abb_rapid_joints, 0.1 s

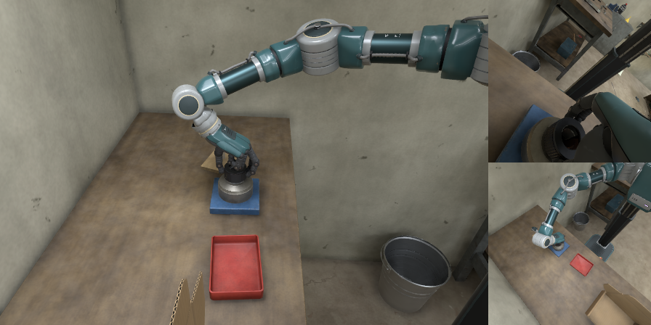R joints 83 31 -107 50 112 -106 -158, 551 -257 953, 0 0 -100, -100 7 0, 54, tips 14 12 125, 23 81 125, 6 81 126, -10 43 56, -22 42 51. Torso joints 793. Base. Camera 521 442 1486, 1 -81 -59, -100 -2 1
MoveAbsJ [83.2,30.9,-106.5,49.5,112.4,-105.5,-158.4], vmax, fine, tool0;
g_MoveTo 54.1;
Set_thumb [14.2,11.6,124.5];
Set_index [23.3,80.9,125.4];
Set_middle [5.9,80.5,125.9];
Set_ring [-9.8,42.6,55.9];
Set_little [-21.8,41.7,51.0];
Set_torso [792.7];
Set_base [0.0,0.0,0.0];

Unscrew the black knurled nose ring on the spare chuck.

MoveAbsJ [82.4,31.6,-104.9,48.2,114.6,-105.0,-153.5], vmax, fine, tool0;
g_MoveTo 56.7;
Set_thumb [14.3,9.6,124.5];
Set_index [23.4,82.8,125.5];
Set_middle [5.9,82.0,125.9];
Set_ring [-9.9,42.8,55.6];
Set_little [-21.4,41.7,51.1];
Set_base [-0.1,-0.1,0.0];
